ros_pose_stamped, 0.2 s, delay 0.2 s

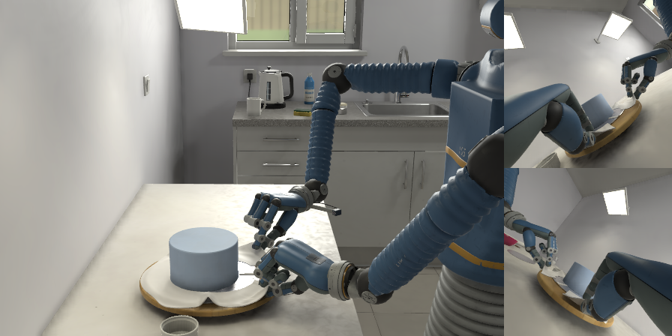R 719 3 78, 49 53 -69, 47 50 72, 0, tips 26 58 198, 31 84 200, 11 70 110, -18 66 98. L 695 271 78, 60 -39 -70, -58 38 -72, 0, tips 26 -57 198, 31 -83 200, 11 -70 110, -18 -66 98. Camera 703 1648 765, 2 -96 -27, -100 -2 0
right_pose: {position: {x: 0.7195, y: 0.0032, z: 0.0778}, orientation: {x: 0.339, y: 0.855, z: 0.365, w: 0.143}}
right_gripper: {position: 0.0000}
right_thumb: {thumb_x: 0.0263, thumb_y: 0.0582, thumb_z: 0.1982}
right_index: {index_x: 0.0308, index_y: 0.0839, index_z: 0.2002}
right_middle: {middle_x: 0.0106, middle_y: 0.0702, middle_z: 0.1100}
right_ring: {ring_x: -0.0185, ring_y: 0.0658, ring_z: 0.0977}
left_pose: {position: {x: 0.6950, y: 0.2710, z: 0.0785}, orientation: {x: -0.440, y: 0.809, z: -0.342, w: 0.188}}
left_gripper: {position: 0.0000}
left_thumb: {thumb_x: 0.0265, thumb_y: -0.0574, thumb_z: 0.1979}
left_index: {index_x: 0.0312, index_y: -0.0829, index_z: 0.2000}
left_middle: {middle_x: 0.0109, middle_y: -0.0702, middle_z: 0.1101}
left_ring: {ring_x: -0.0183, ring_y: -0.0659, ring_z: 0.0981}

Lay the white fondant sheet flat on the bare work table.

right_pose: {position: {x: 0.7293, y: 0.0241, z: 0.1582}, orientation: {x: 0.343, y: 0.852, z: 0.368, w: 0.147}}
right_thumb: {thumb_x: 0.0273, thumb_y: 0.0662, thumb_z: 0.1962}
right_index: {index_x: 0.0318, index_y: 0.0760, index_z: 0.1982}
right_middle: {middle_x: 0.0106, middle_y: 0.0702, middle_z: 0.1080}
right_ring: {ring_x: -0.0185, ring_y: 0.0668, ring_z: 0.0957}
left_pose: {position: {x: 0.7069, y: 0.2651, z: 0.1575}, orientation: {x: -0.442, y: 0.805, z: -0.346, w: 0.191}}
left_thumb: {thumb_x: 0.0275, thumb_y: -0.0664, thumb_z: 0.1959}
left_index: {index_x: 0.0322, index_y: -0.0749, index_z: 0.1980}
left_middle: {middle_x: 0.0109, middle_y: -0.0702, middle_z: 0.1071}
left_ring: {ring_x: -0.0183, ring_y: -0.0668, ring_z: 0.0951}
